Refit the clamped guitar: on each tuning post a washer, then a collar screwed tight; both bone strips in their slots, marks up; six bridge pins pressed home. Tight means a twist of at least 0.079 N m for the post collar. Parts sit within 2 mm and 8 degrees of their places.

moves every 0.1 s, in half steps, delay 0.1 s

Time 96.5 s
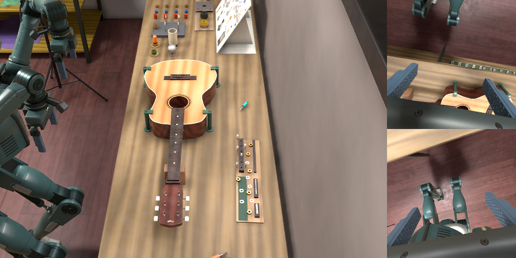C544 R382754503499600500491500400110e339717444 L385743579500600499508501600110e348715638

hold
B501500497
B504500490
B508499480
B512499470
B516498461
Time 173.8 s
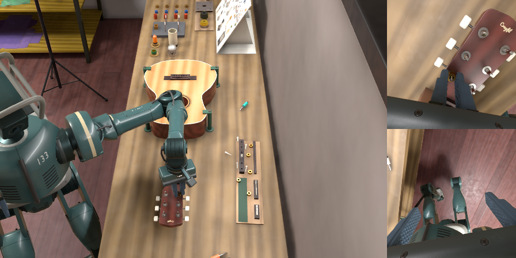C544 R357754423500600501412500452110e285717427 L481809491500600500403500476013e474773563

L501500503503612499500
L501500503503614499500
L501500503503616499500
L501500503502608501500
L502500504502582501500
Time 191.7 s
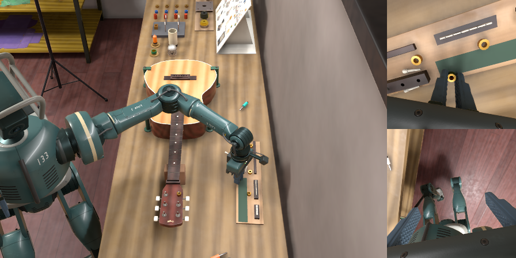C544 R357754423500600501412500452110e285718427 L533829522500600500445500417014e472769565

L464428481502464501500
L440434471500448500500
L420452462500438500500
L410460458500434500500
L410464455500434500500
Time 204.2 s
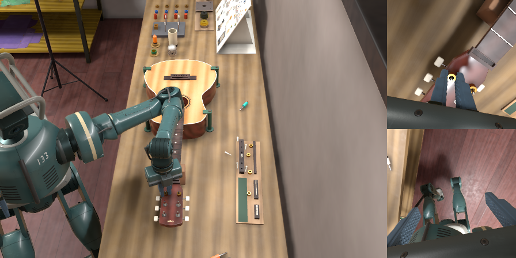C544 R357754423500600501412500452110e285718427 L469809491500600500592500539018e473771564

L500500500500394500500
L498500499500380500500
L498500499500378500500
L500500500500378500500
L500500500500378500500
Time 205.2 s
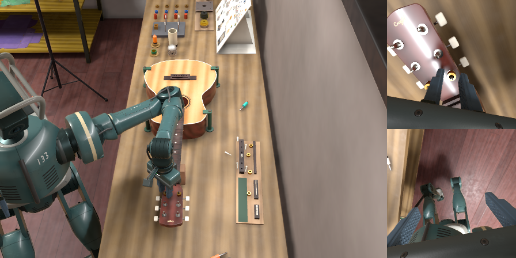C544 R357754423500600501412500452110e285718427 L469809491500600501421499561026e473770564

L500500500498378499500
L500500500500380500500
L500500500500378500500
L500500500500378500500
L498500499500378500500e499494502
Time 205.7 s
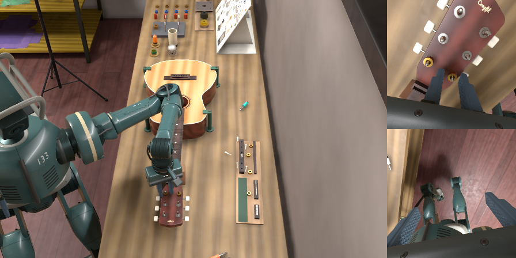C544 R357754423500600501412500452110e285718427 L470809491500600500410500455026e472768565

L500500500501378498500
L500500500501378498500
L500500500500378500500
L500500500498378499500
L499500502501380498500
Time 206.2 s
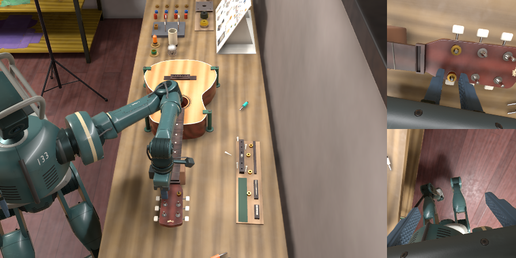C544 R357754423500600501412500452110e285718427 L469809491500600500500500400026e472765565

L499500502500380500500
L500500500500378500500e492474502
L500500500500388500500
L500500500500428500500
hold
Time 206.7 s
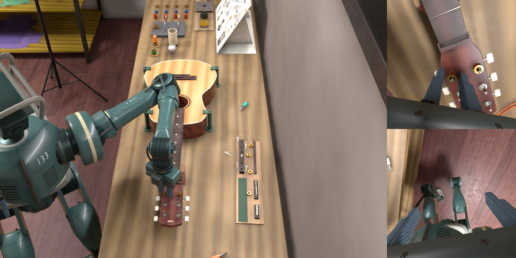C544 R357754423500600501412500452110e285718427 L469809491500600500583501444026e469757566

L500500500500496500500
hold
L500500500500504500483
L500500500500520500500
L500500500500542500500
L498500499500572500500
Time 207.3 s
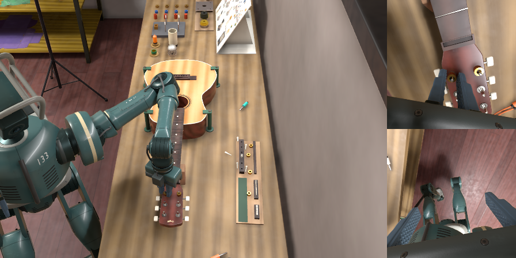C544 R357754423500600501412500452110e285718427 L470809491500600500586500449015e469756566

L498500499500598500500
L497500501500610500494
L497500501500614500500
L497500501502614501500
L497500501502608501500
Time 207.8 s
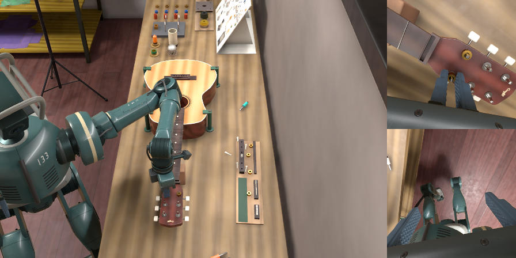C544 R357754423500600501412500452110e285718427 L470809491500600500519500402014e471762566

L498500503502584501500
L498500503502556501500
L498500503502542501500
L498500503502538501500
L498500503502538501500
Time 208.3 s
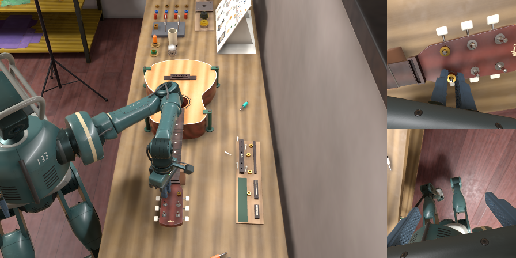C544 R357754423500600501412500452110e285718427 L470809491500600500452500412014e472766565

L498500503502542501500
L498500503502568501500
L498500503502596501500
L499500504502610501500
L499500504502614501500
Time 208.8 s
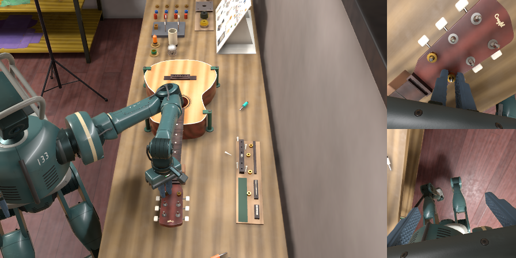C544 R357754423500600501412500452110e285718427 L470809491500600499419500442014e472768565

L499500504503614499500
L499500504503614499500
L501500506503612499500
L501500506503614499500
L501500506503614499500
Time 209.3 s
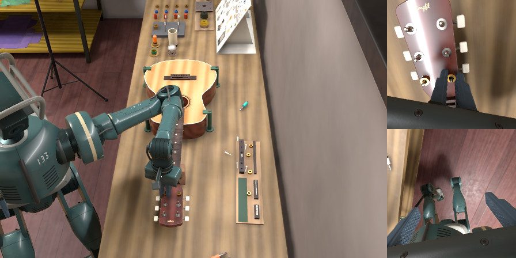C544 R357754423500600501412500452110e285718427 L469809491500600499413500549014e473769565

L502500504503614499500
L502500504503614499500
L502500504501608498500
L502500504501584498500
L503500502501554498500
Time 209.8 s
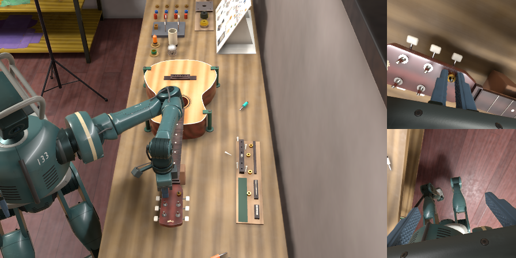C544 R357754423500600501412500452110e285718427 L469809491499600500496500600014e473770565

L503500502501540498500
L503500502501538498500
L503500502501538498500
L503500502501542498500
L503500502501568498500
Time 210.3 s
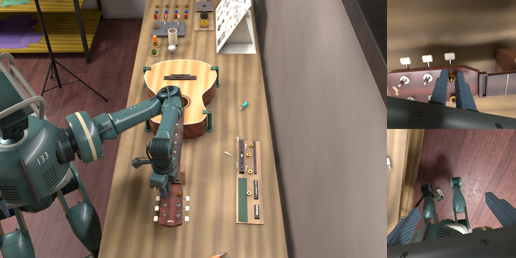C544 R357754423500600501412500452110e285718427 L469809491499600500535501594014e473770565

L503500502501596498500
L503500499501610498500
L503500499501604498500
L503500499501566498500
L502500501501526498500
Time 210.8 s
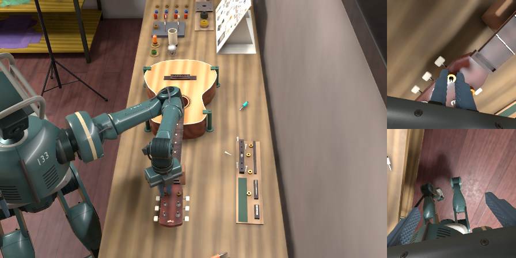C544 R357754423500600501412500452110e285718427 L469809491499600500593501537014e473771564

hold
hold
L501500498501480498512
L501500498501456498500
L500502500500422500500
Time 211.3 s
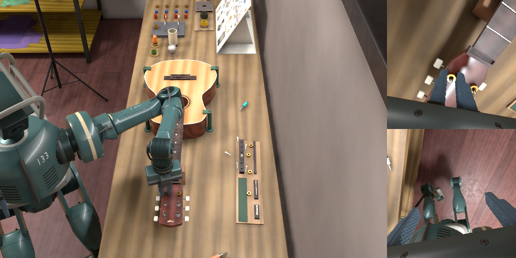C544 R357754423500600501412500452110e285718427 L469809491500600500596500527016e473771564

L499500502500394500500
L499500502500382500500
L500500500499380497500
L500500500499378497500
L500500500500380500500
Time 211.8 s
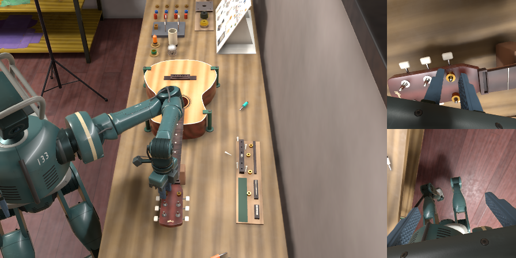C544 R357754423500600501412500452110e285718427 L469810491500600500534500594026e473770565

L500500500499380502500
L500500500500378500500e501502498
L500500500500378500500
L501500498498378499500
L500500500499378497500
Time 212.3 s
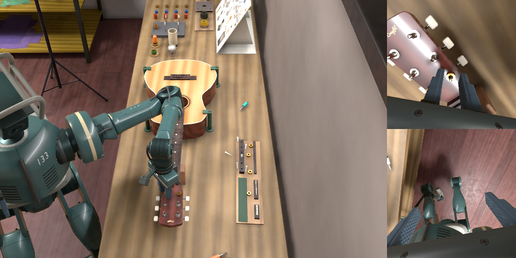C544 R357754423500600501412500452110e285718427 L469810491500600501440499580026e473770565

L500500500500378500500
L500500500500378500500
L500500500500376500500
L500500500500378500500
L500500500500378500500e499496502
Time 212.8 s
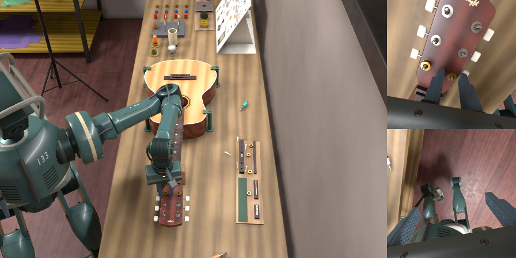C544 R357754423500600501412500452110e285718427 L469810491500600500404500471026e472768565

L500500500500378500500
L500500500501378498500
L500500500501380498500
L500500500498380499500
L500500500498378499500
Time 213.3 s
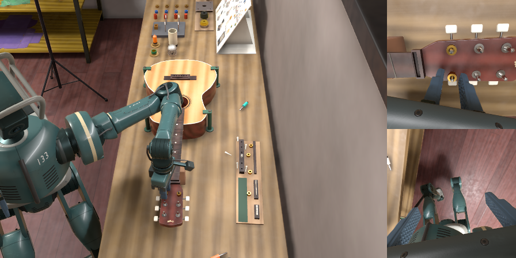C544 R357754423500600501412500452110e285718427 L469810491500600501473501404026e472766565

L500500500500378500500
L500500500500378500500
L500500500500386500500
L500500500500428500500
L500500500500472500500
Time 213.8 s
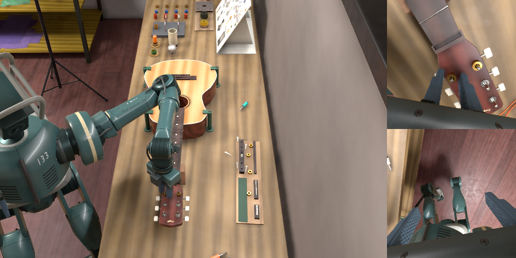C544 R357754423500600501412500452110e285718427 L469810491500600500580500440026e470758566

hold
hold
L500500500500520500483
L500500500500544500500
L500500500500574500500
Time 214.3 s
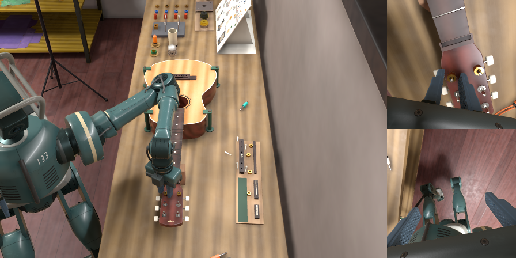C544 R357754423500600501412500452110e285718427 L469810491500600500586500449025e469757566

L499500502502598501500
L499500502502608501500
L497500501502612501494
L497500501502612501500
L499500502502608501500
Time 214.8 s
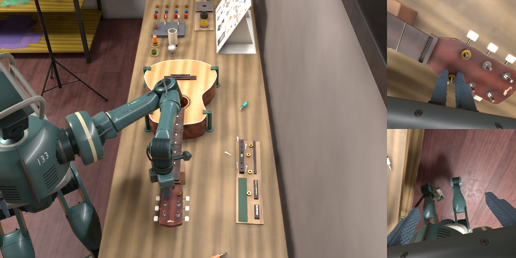C544 R357754423500600501412500452110e285718427 L470810491500600500515500401014e471763566

L498500503502582501500
L498500503502554501500
L498500503502540501500
L498500503502538501500
L498500503502536501500
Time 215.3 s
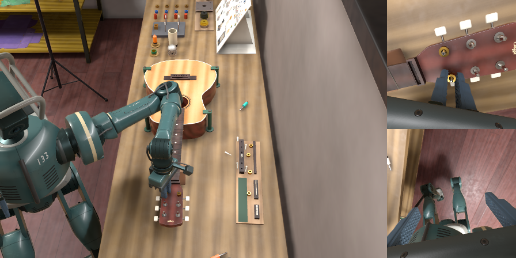C544 R357754423500600501412500452110e285718427 L470810491500600500453500412014e472766565

L498500503502540501500
L498500503502566501500
L498500503502594501500
L499500504502610501500
L499500504503612499500
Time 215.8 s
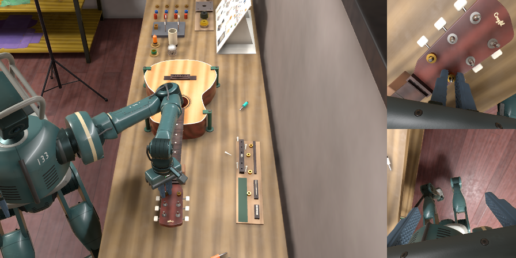C544 R357754423500600501412500452110e285718427 L470810491500600499412500452014e472767565

L499500504503610499500
L499500504503612499500
L501500506503612499500
L501500506503610499500
L501500506503612499500
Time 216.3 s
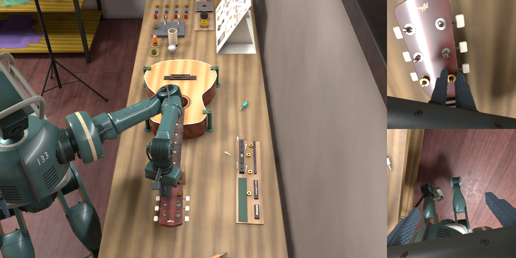C544 R357754423500600501412500452110e285718427 L469810491500600499413500549014e473769565

L502500504503610499500
L502500504503612499500
L502500504501608498500
L502500504501590498500
L503500502501570498500
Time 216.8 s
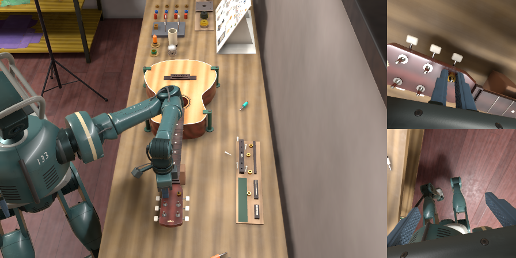C544 R357754423500600501412500452110e285718427 L469810491499600500496500600014e473769565

L503500502501560498500
L503500502501560498500
L503500502501560498500
L503500502501558498500
L502500501501558498500
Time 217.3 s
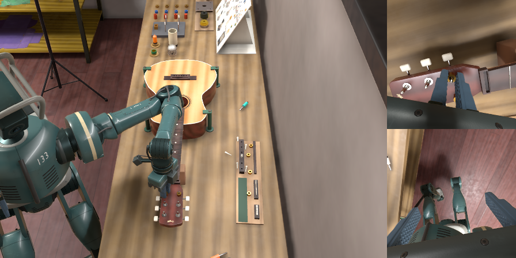C544 R357754423500600501412500452110e285718427 L469810491499600500553501585014e473769565

L502500501501558498500
L502500501501558498500
L502500501501556498500
L502500501501536498500
hold
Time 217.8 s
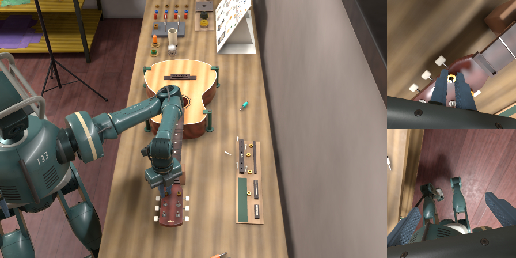C544 R357754423500600501412500452110e285718427 L469810491499600500589501546014e473770565

hold
L502500501501480498512
L502500501501456498500
L500500500501426498500
L500500500501400498500
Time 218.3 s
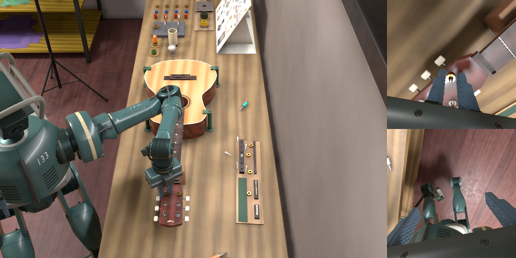C544 R357754423500600501412500452110e285718427 L469810491500600500584500554024e473770565

L500500500500386500500
L500500500500384500500
L500500500500384500500
L500500500500384500500e501504498
L500500500500384500500
